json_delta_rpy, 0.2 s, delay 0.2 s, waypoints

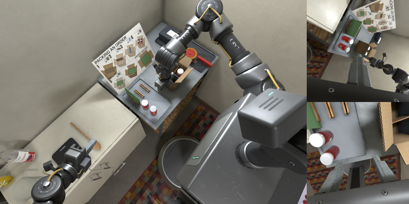R 456 -173 211, 0 0 -100, -4 -100 0, 61. L 471 277 417, 29 -71 -64, 24 -60 77, 0. Base. Camera 231 168 1036, 24 -26 -93, -77 -63 -2

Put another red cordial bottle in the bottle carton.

{"right": {"position": {"x": -5.1, "y": 54.5, "z": 0.0}, "rotation": {"roll": 0.4, "pitch": 0.2, "yaw": 0.1}, "grip": 0.59}, "left": {"position": {"x": 0.1, "y": 0.6, "z": -0.6}}, "base": {"forward": 0.1, "left": 0.0, "turn_left": 0.0}}
